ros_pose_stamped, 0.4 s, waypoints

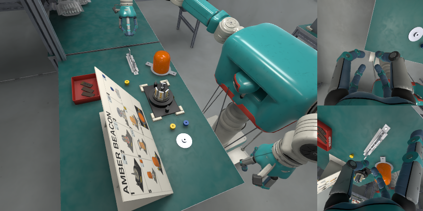R 497 -514 915, 10 36 -93, -96 29 1, 11, tips 0 -12 123, 96 0 109, 0 12 123, -96 0 108. L 400 289 931, -1 1 -100, 81 -58 -1, 36, tips 0 25 123, 25 0 123, 0 -25 123, -25 0 123. Camera 733 271 1398, -30 -51 -81, -90 42 7
right_pose: {position: {x: 0.4969, y: -0.5139, z: 0.9148}, orientation: {x: -0.586, y: 0.788, z: 0.117, w: 0.149}}
right_gripper: {position: 0.0113}
right_thumb: {thumb_x: 0.0000, thumb_y: -0.0125, thumb_z: 0.1226}
right_index: {index_x: 0.0961, index_y: 0.0000, index_z: 0.1087}
right_middle: {middle_x: 0.0000, middle_y: 0.0122, middle_z: 0.1229}
right_ring: {ring_x: -0.0962, ring_y: 0.0000, ring_z: 0.1084}
left_pose: {position: {x: 0.4001, y: 0.2886, z: 0.9314}, orientation: {x: -0.889, y: -0.458, z: 0.001, w: 0.004}}
left_gripper: {position: 0.0362}
left_thumb: {thumb_x: 0.0000, thumb_y: 0.0248, thumb_z: 0.1232}
left_index: {index_x: 0.0247, index_y: 0.0000, index_z: 0.1229}
left_middle: {middle_x: 0.0000, middle_y: -0.0248, middle_z: 0.1234}
left_ring: {ring_x: -0.0246, ring_y: 0.0000, ring_z: 0.1232}

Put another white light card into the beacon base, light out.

right_pose: {position: {x: 0.5003, y: -0.5304, z: 0.8439}, orientation: {x: -0.657, y: 0.727, z: 0.132, w: 0.149}}
right_gripper: {position: 0.0114}
right_index: {index_x: 0.0956, index_y: 0.0000, index_z: 0.1088}
right_middle: {middle_x: 0.0000, middle_y: 0.0119, middle_z: 0.1229}
right_ring: {ring_x: -0.0962, ring_y: 0.0000, ring_z: 0.1082}
left_pose: {position: {x: 0.4003, y: 0.2886, z: 0.9312}, orientation: {x: -0.889, y: -0.458, z: 0.002, w: 0.004}}
left_gripper: {position: 0.0359}
left_index: {index_x: 0.0249, index_y: 0.0000, index_z: 0.1229}
left_middle: {middle_x: 0.0000, middle_y: -0.0247, middle_z: 0.1235}
left_ring: {ring_x: -0.0248, ring_y: 0.0000, ring_z: 0.1233}
